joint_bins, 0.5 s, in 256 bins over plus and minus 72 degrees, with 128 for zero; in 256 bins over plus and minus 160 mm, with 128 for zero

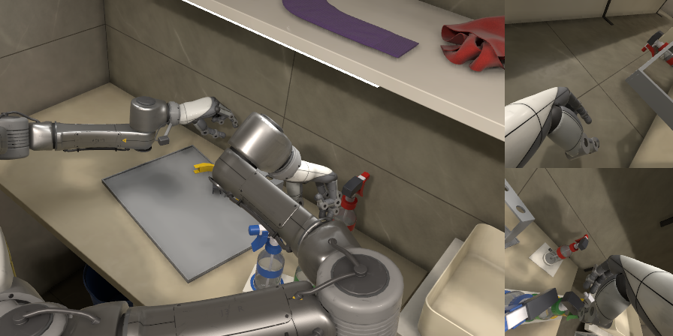R joints 89 54 -80 119 55 -101 76, 653 -181 270, 1 -43 -90, 100 -3 2, 34, tips 14 25 134, 26 76 136, 7 76 135, -11 44 71. L joints 36 49 -40 76 -23 2 80, 821 290 139, 67 -27 -69, -61 32 -72, 16, tips 15 -28 134, 17 -74 135, 7 -47 80, -11 -43 71. Torso joints 713. Base. Camera 29 -606 976, 55 55 -63, 75 -65 10

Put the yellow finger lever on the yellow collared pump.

128 128 128 128 128 128 128 84 128 128 128 128 128 128 128 128 128 128 128 128 124 126 129 144 155 82 158 39 128 128 128 128 128 128 128 128 128 128 128 128 129 128 128 128
